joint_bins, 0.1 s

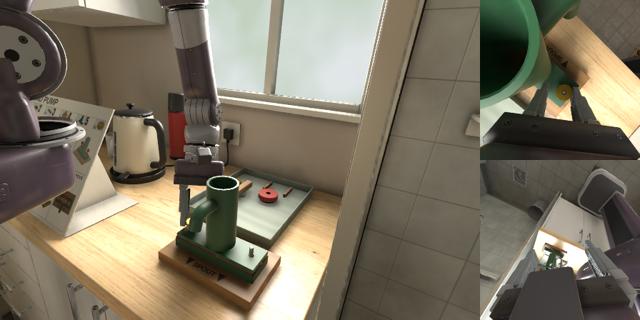R joints 4 7 -6 133 34 51 27, 343 -111 324, 3 43 -90, -80 -53 -28, 94. L joints 69 12 60 97 -145 -28 -161, 198 387 72, 18 -29 -94, -85 -53 1, 43. Torso joints 859. Base. Camera 493 43 375, -47 81 -35, 85 52 6

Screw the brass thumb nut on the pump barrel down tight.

128 128 128 128 128 128 128 255 133 113 143 131 164 134 130 118 128 128 128 128
